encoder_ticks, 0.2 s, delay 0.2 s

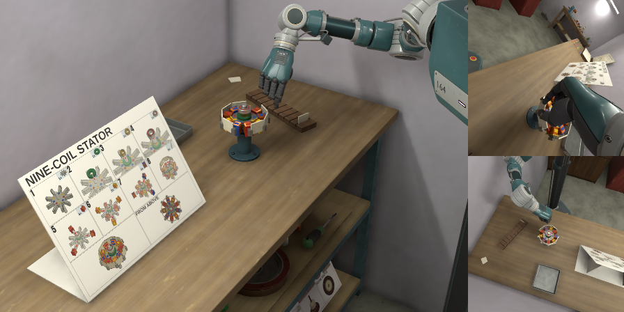R joints -36 47 49 107 93 -84 -73, 305 -450 965, 12 -5 -99, 56 83 2, 4, tips 15 32 125, 16 60 125, 7 43 74, -10 41 65, -22 39 60. Torso joints 785. Base. Camera 895 1049 1858, -25 -80 -55, -95 30 -1
1636,2582,2609,3267,3105,1089,1217,4,15,32,125,16,60,125,7,43,74,-10,41,65,-22,39,60,785,0,0,2048

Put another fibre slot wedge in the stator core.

1567,2558,2702,3217,3170,955,948,4,15,33,125,15,61,126,7,43,74,-10,41,66,-21,39,59,785,0,0,2048
